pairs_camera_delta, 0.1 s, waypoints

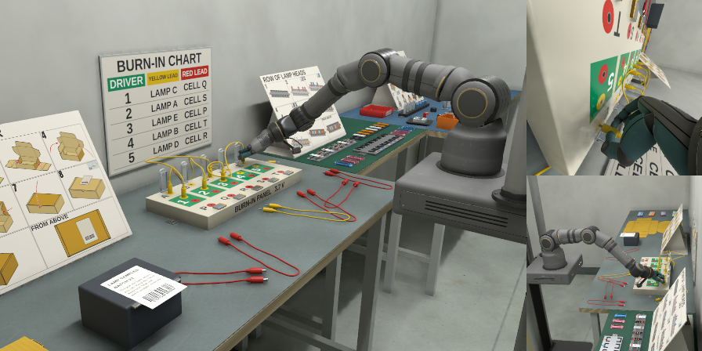R -67 -56 1544, -69 39 61, -55 27 -79, 2, tips 15 28 91, 16 47 92, 6 38 52. Base. Camera 499, 2 -95 -32

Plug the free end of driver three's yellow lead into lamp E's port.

position x=+0 y=+6 z=+3 rotation rx=-0.5 ry=+0.0 rz=+0.3 grip=-2 thumb thumb_x=+4 thumb_y=+20 thumb_z=-12 index index_x=+4 index_y=-19 index_z=-15 middle middle_x=+0 middle_y=+0 middle_z=+0 | base forward=+0 left=+0 turn_left=+0.0
